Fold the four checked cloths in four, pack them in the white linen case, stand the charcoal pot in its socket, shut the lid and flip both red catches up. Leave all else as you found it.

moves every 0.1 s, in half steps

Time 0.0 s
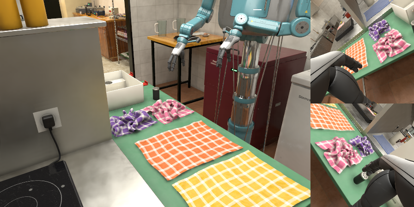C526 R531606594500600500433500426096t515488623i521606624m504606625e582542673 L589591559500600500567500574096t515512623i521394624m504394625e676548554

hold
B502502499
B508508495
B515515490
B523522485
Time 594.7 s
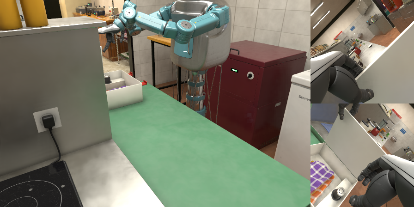C526 R440572624493600494425491434036t515521624i521572625m504572625e459565706 L430567552469594485585535540024t515473625i521434626m504434626e535551560

L511502507500500503500
L511502507498500504500
L512502506
L511500507498500501500
L507502505
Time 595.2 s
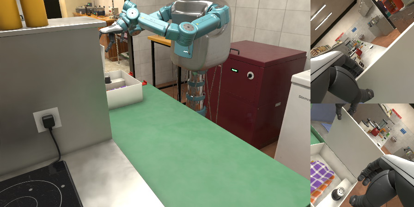C526 R440572624493600494425491434036t515521624i521572625m504572625e459565706 L432567553467593484584537540024t515473625i521434625m504434626e538553557

hold
Li501500500
hold
Li500499500
L504500502500500503500
L515502509498500504500
L526506513498500507500
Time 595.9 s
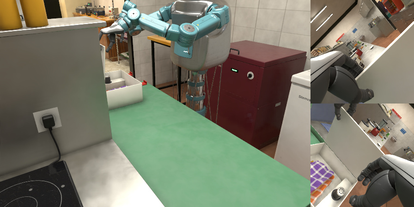C526 R440572624493600494425491434036t515521624i521572625m504572625e459565706 L434568554465592483583539540024t515473625i521433626m504434626e539555556

L530508515498502507500i500501500
L530510515498502507500
L528510516498500507500
L526512517498500507500
L526514517497500505500e526516487
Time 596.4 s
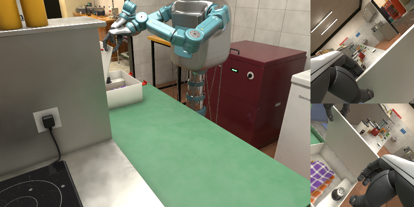C526 R440572624493600494425491434036t515521624i521572625m504572625e459565706 L441570558459589481581545538024t515473625i521434626m504434626e546561553

L527514515495500507500
L527516515496500508500
L525518516498500507500
L525516516498500507500
L524518514498500507500
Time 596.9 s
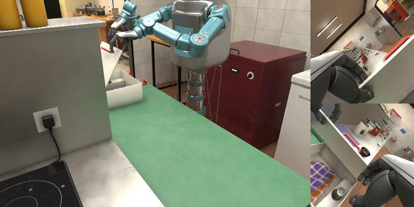C526 R440572624493600494425491434036t515521624i521572625m504572625e459564706 L448574563453586478577552536025t515474625i521434626m504434626e553567550

L524520514497500505500
L524520514495500507500
L524520514496500508500t500498499
L520518512498500507500
L511510507
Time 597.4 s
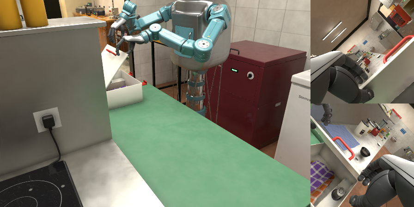C526 R440572624493600494425491434036t515521624i521572625m504572625e459564706 L454579566448582476574558535024t515473624i521434626m504434626e559573550

hold
L500500500
Lt499498500
Rt500501500i500499500
R503484488502502499500t500505500i500495500m500496500
R505462471503506498500
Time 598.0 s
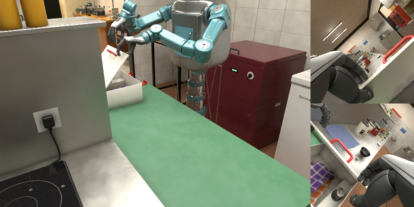C526 R440569623494600494424492435031t515524624i521569625m504570625e458564704 L454579567447582476574558535024t514473624i521434626m504434626e559573550

R503452459505506496500t500504500i500496500m500496500
R501456453505506496500m501500500
R498468453503508495500t500499500m500500501 Lt500498500
R496480452502508496500t500501500i500499500m500499500
R492492448502508496500t500506499i500496499m500497500
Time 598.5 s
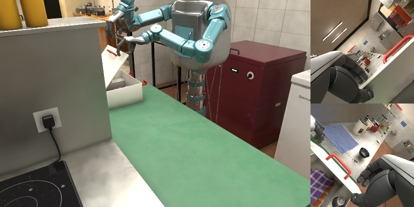C526 R440561611498600498420497440025t515527624i521566625m504567625e459554688 L454579566447582476574558535024t515473625i521434626m504434626e559573550

R489500440503508495500t500499500i500499500m500499500e512466447 Lt501498499
R484502434503506495500t500499500i500501500e512450450
R479504435503506495500e512442454
R477504439503508495500e520448448
R475506443503508495500
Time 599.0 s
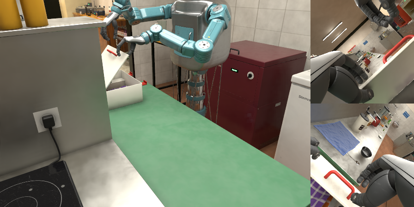C526 R435562594504600503416505446025t515527624i521566625m504567625e463542675 L454579566448582476574558535024t515473624i521434626m504434626e559573550

R480510455502506496500 Lt500497500
R484518470500504497500
R487534480
R489554486500502500500
R494548492
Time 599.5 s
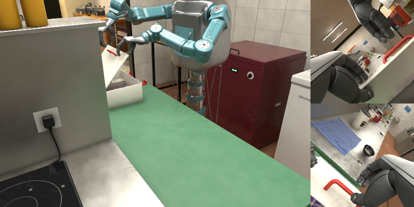C526 R432570588506600504415507449025t515527624i521566625m504567625e469541666 L454579566447582476574558535024t515473625i521434626m504434626e559573550

R498522497
hold
Lt500498499
hold
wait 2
R500504500
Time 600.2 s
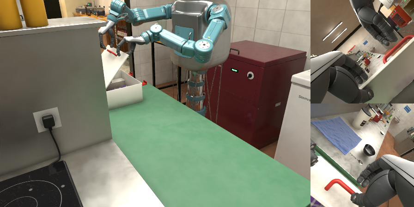C526 R432571587506600504414507449025t515527624i521566625m504567625e469542666 L454579566447582476574558535024t515473624i521434626m504434626e559573550

R500508500
R501512502
R501512502 Lt500497500
R500512500
R500512500
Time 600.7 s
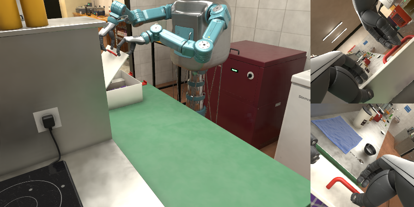C526 R432574587506600504414507449025t515527624i521566625m504567625e468544667 L454579566447582476574558535024t515473624i521434626m504434626e559573550

R501512502
R501512502
R500512500
R500512500
R500512500
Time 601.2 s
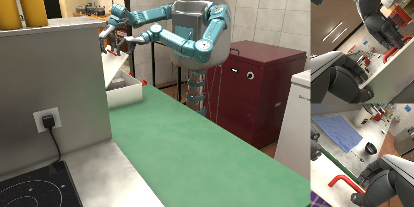C526 R432578588506600504414507449025t515527624i521566625m504567625e468546667 L454579566447582476574558535024t515473625i521434626m504434626e559573550

R501512502
R501510502
R500508500
hold
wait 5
R502500499
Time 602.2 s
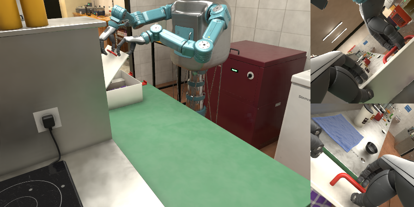C526 R432580588506600504414507449025t515527624i521566625m504567625e468547668 L454579566447582476574558535024t515473625i521434626m504434626e559573550

hold
Lt500498499
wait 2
Rt500503500i500496500m500495500
Rt500504500
Ri500496500m500495500
Rt500503500i500496500m500495500
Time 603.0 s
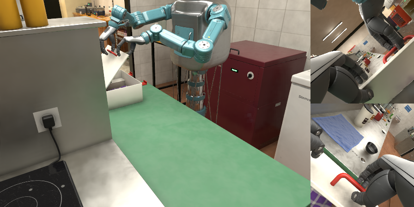C526 R432580588506600504414507449017t515530624i521563625m504562625e468547667 L454579566447582476574558535024t515473624i521434626m504434626e559573550

Rt500503500i500496500m500495500 Lt500497500
Rt500503500i500495500m500495500
Rt500503500i500495500m500494500
Rt500503500i500495500m500495500
Rt500504500i500495500m500495500
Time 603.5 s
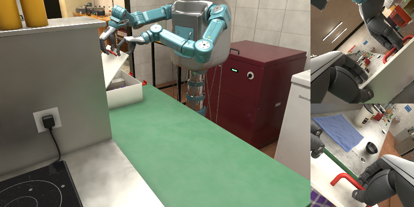C526 R432580588506600504414507449006t516534624i521556625m504554626e468547667 L454579566447582476574558535024t515473625i521434626m504434626e559573550

Rt500499500i500495500
Rt500503499i500499499m500499499
Rt500509497i500496497m500498498
Rt501515495i499493496m500496497
Rt501516494i499492496 Lt500498499
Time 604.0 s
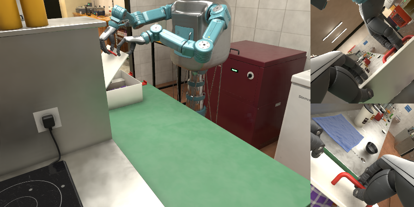C526 R433580588506600504414507449000t515538623i521550624m504550624e468548667 L454579566447582476574558535023t515472624i521434626m504434626e559573550

Ri499492497m500496498
Lt500501500
Rt502512496
Ri500491496 Lt500502501
hold
Lt500501500
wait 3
L508488504t500504500i500496500m500496500
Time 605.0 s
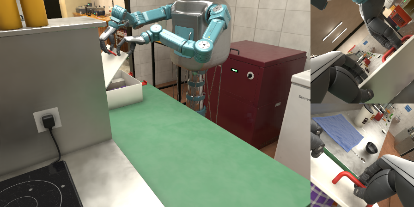C526 R432580588506600504414507449000t516540623i522550624m504548623e468548667 L454579567448582476574558535024t515473624i521434626m504433626e559573550

L516476508t500505500i500495500m500495500e503484490
L519468508
L519468508
L520470510
L519470508
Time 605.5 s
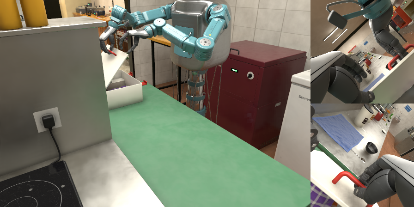C526 R432580588506600504414507449000t516540623i522550624m504548623e468548668 L460571569447581476574558535033t515477624i521429626m504429626e559570548

L512482506
L504494502
hold
hold
R501500502498498501500 L515500496498504501500t500505500i500495500m500495500
R505502503497498502500 L529502495498508501500t500511500i500489500m500489500
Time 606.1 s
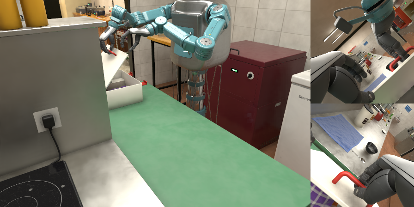C526 R432580588506600503415506448000t516540623i522550624m504548623e468548668 L461569569447581476574558534036t515478624i521428626m504427626e561569547

R509504505498500504500 L537502492500510503500t500515500i500485500m500485500
R509506505498500504500 L536502494500510503500t500515500i500486500m500486500
R509506505498500504500 L535504496498510504500
R511506507497500502500 L533504497498508504500
R509506505498500504500 L533504497500508503500
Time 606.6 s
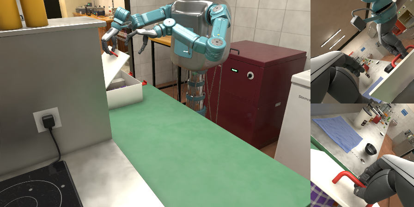C526 R435582589502600501415502448000t516540623i522550624m504548623e466552672 L471570568443579480575561526071t515496624i521410626m504410626e573570542

R509506505498500504500t501512496i498490496 L532504498500510503500
R511508507497500505500 L531508501500508503500
R511508507497500505500 L531510501500506503500
R511508507497498505500 L531512501498506504500
R511510507497500505500 L531516501498506504500e545492493
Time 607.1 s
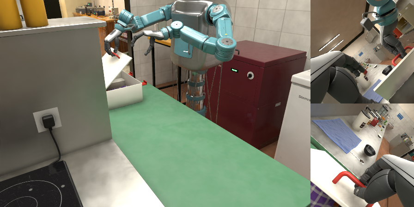C526 R437584590497600498415497448000t515540623i520550624m504548623e465556675 L479572568439577483575563521072t515497624i521410626m504410626e585569540

R511510507497500505500 L531520504498506504500
R511510507497500505500 L529520505498508504500
R511510507497500505500e494508515 L528522506500508503500
R512510509497500505500 L525524506500506503500
R512512509497500505500 L522524508500506503500
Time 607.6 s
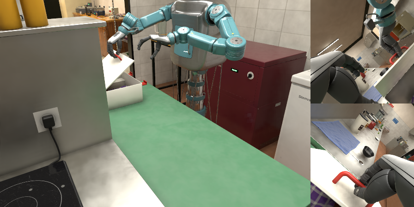C526 R440587592492600495415490448000t515540623i520550624m504548623e464559679 L486578569435575486573566515072t515497624i521410626m504410626e596568539

R512512509497500505500i500489495m501497499 L520524510499506506500
R511510507498500507500 L520524510499506506500
R511510507496500508500 L520526510500506503500
R511512507495500507500 L519526511500506503500
R512514509495500507500 L519528511499506506500
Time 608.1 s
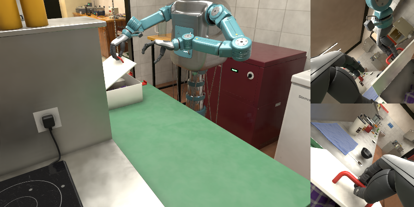C526 R442591594486599491416483449000t516540623i521550624m505548624e464563683 L491584572432572489572569511072t515497624i521410626m504410626e604570541

R511514507497500505500 L517528509499508506500
R512514506497500505500 L516530510500508503500
R511514507496500508500 L515530509500506503500
R512516509496500508500 L513530507498506504500
R512518509496500508500 L513530507500506503500
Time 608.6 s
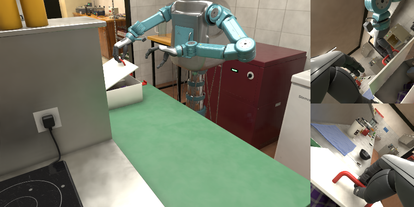C526 R445595595480597487417476450000t516540623i521550624m505548624e465568686 L495592574428569493569572506072t515497624i521410626m504410626e610572543

R513520507495500509500 L510532510500506503500
R515522509495500509500 L506534511501506504500
R515524509495498509500 L506532511501506504500e510514513
R513524507493498511500 L505530509500506503500
R512524509493500511500 L505528509500506503500
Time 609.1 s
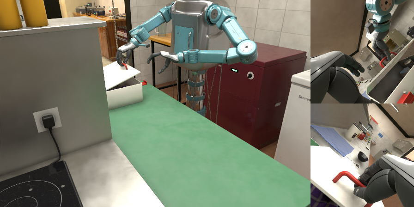C526 R448601597471594482420466451000t516540623i521550624m505548624e466573689 L497600577426567497567574502072t515497624i521410626m504410626e614576547

R512528509493500511500 L503526508
R513530507493500511500 L503524508
R513532507493500511500e507518512 L502520506
R511530507493500511500 L501518504
R508520504496500508500 L501512504
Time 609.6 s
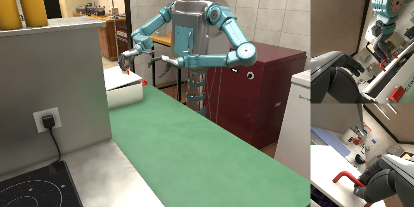C526 R450609598462590476423456454000t516540623i521550624m505548624e468578693 L497607579425567499567575501072t515497624i521410626m504410626e615580550

hold
hold
hold
R503500500
R503502500
R504504502498498501500i498488494m500498499
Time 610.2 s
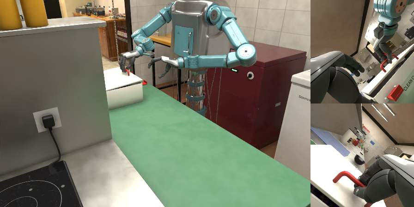C526 R450611598461589476424454454000t516540623i521550624m505548624e469579693 L497607579425567499567575501072t515497624i521410626m504410626e615581551

R504506502498498504500
R502506503i500488495m500497499
R502506503t502514495i502489496
R502508503498500501500
R503508500i499488495m500496498
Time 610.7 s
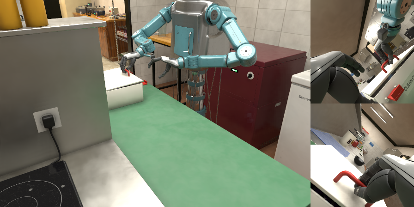C526 R451612599459587474425451454000t515541623i520551625m505548624e469581694 L497607579425567499567575501072t515497624i521410626m504410626e615580550

R501510502500500503500
R504510502500500503500t502513495
R504512502500500503500
R500500500500500500500
Rt502513495
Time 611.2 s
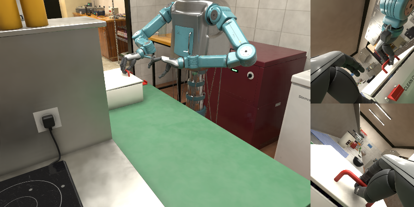C526 R450613598457586473426449455000t515542623i520551625m505547624e470581694 L497607579425567499567575501072t515497624i521410626m504410626e615581551

Ri500489495
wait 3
R502502499
R500502497
R499502498
R498504497
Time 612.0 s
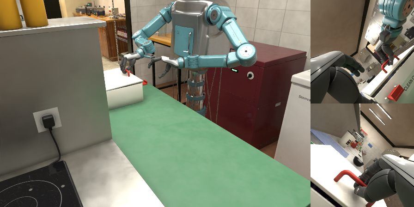C526 R450613598457586473426450455000t516542623i522550625m505547624e470581694 L497607579425567499567575501072t515497624i521410626m504410626e615581550

hold
Ri498490496
hold
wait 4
R500500503
hold
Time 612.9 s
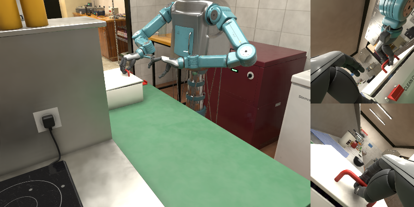C526 R450613598457586473426450455000t515542623i522550625m505547624e470581694 L497607579425567499567575501072t515497624i521410626m504410626e615581550

hold
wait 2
R500504500
R500506500
R500506500
R500506500
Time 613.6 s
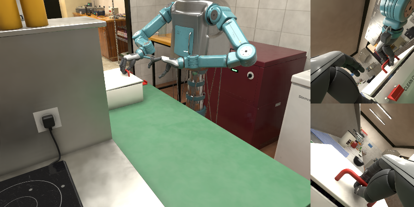C526 R450614598457586473426450455000t515542623i522550625m505547624e470582694 L497607579425567499567575501072t515497624i521410626m504410626e615581550

R500508500
R500510500
R500500500t502513495
Ri498489495
hold
